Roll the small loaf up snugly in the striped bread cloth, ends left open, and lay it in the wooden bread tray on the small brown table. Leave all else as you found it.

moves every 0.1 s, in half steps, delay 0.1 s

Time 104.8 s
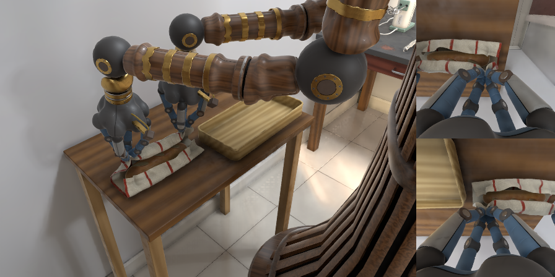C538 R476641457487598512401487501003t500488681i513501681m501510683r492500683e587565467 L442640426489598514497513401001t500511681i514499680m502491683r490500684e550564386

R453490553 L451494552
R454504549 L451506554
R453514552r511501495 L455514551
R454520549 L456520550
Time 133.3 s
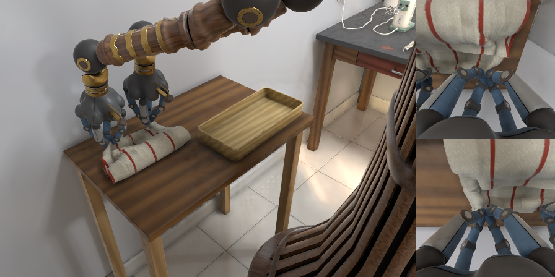C538 R449656480488598513401488502000t500491680i513500681m501510681r488501682e557555458 L422656453488599513497512401000t500512681i515499680m502493682r490501681e523547415

Rt500506497i490500495m499492495r511499494 L503496497
Ri491500495m500492495
Rt500505497r510500494
Rr510500495
Ri491501495
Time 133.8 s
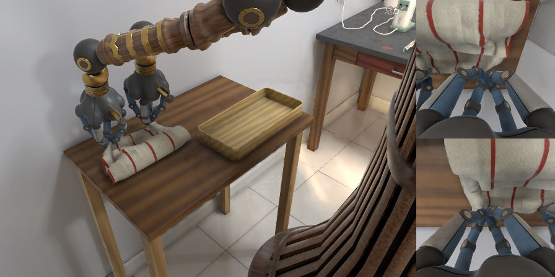C538 R450656480488598513401488502000t500492680i513500681m501510681r488501682e557555458 L422656453488599513497512401000t500512681i515499680m502493682r490501681e524548415

hold
R509492495 L507492494
R519482488m501492495 L512480484
R530472481 L519470473
R538464474 L527466465
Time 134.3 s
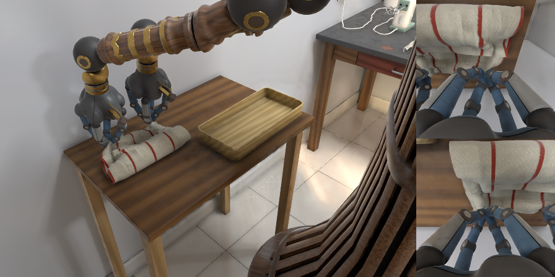C538 R453653478488598513401487502000t500492679i513501681m501510680r488501682e563557458 L424652450488599513497512401000t500512681i515499680m502493682r490501681e529551413

R543466469i492500496 L534466459
R543474462m500492496r509500495 L537474456
R544482458500500500500 L541484455500500500500
R543492456 L545494455502500499500t500492496i491501496m498510495r510499494
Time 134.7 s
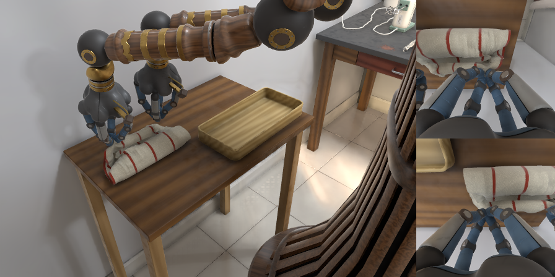C538 R462646470487598513401487502000t500492679i513501681m501510681r488502682e575562460 L432646440487598513497512401000t500512681i515499680m502493682r490501681e540558404

R543500456500500500500 L543500456502500501500e541524448
R543506456t500504497r509500495 L541506456
R538510460500500500500i493501496 L541512461
R535512465502500499500 L537514464
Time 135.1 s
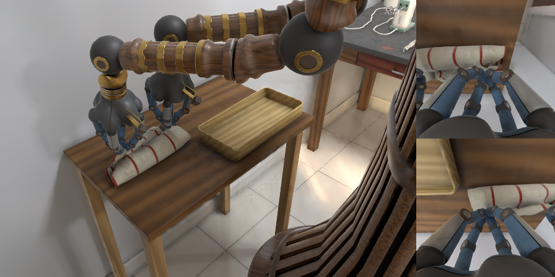C538 R472648459487598514401486502000t500492679i513501681m501510680r488501681e583564463 L442648430486598513497513401000t500512681i515499680m502493682r490501681e549563390

R532514468t500504498m501493496 L532514468502500499500i492501496m498509495r509499495
R528516473501500502500r508500495 L529516471r510499495
R524516476i493500496 L526518474i491501495m498510495r511499494
R523518479t500503498m500493496 L523516479t500493496i492501496m498509496r509499495
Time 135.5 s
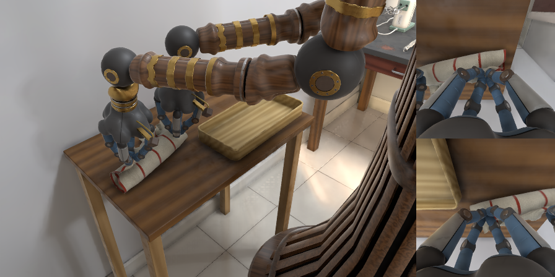C538 R478652453486598515401485501000t500492679i513500680m501510680r488501681e588565465 L447652424486598514497514401000t500512681i515499680m502493682r490501681e552566376

R520518482 L520516482502502501500
R518516484500500500500 L518516484
R514512490t500503498 L513512488
Rm500494496 L508510491
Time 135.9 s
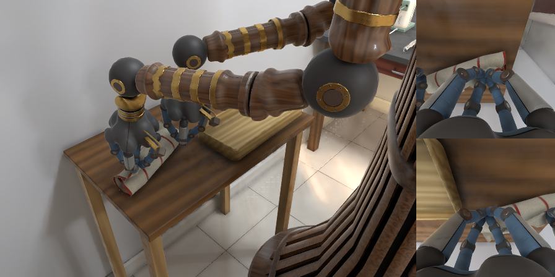C538 R481655450486598515401485501000t500491679i513500680m501510680r488501681e589566466 L450653422485598516496515401000t500512680i514499680m501493683r489501681e552567366

R502500501r508500496
Ri494500496
Rt500503498 Lt500492496i492501496m499510495r511499494
Li491501496m499511495r512499494
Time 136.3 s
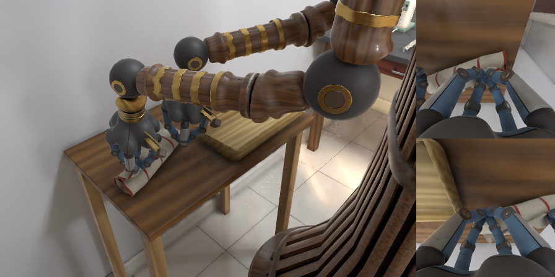C538 R481655450486598515401486501000t500491678i513500680m501510679r488501681e589566466 L450653422485598516496516401000t500512680i514499680m501493682r489501681e552567366

Rm501494497
R500498500r507500496
L505510496
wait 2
Ri494500497
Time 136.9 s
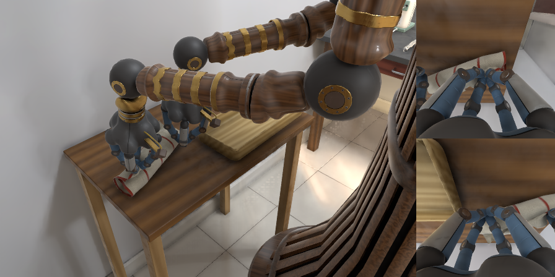C538 R481655450486598515401486501000t500491678i514500680m501510679r488501681e589566466 L450653422485598516496516401000t500512680i514499680m501493682r489501681e552567365

R501494502t500500499i497500498m500498497r504500497 L503500497
R499484504t500487501i509500500m500510500r491500500 L501486498495500497500
R496474507t500475501i522500500m500525501r477500500 L493470504494500495500
R495464510498500499500t500473500i525500500m500528501r473500500 L482460516i493501496m499509495r509499495
R494462514497500497500t500483499i518500500m500520500r481500499 L470466526498500499500
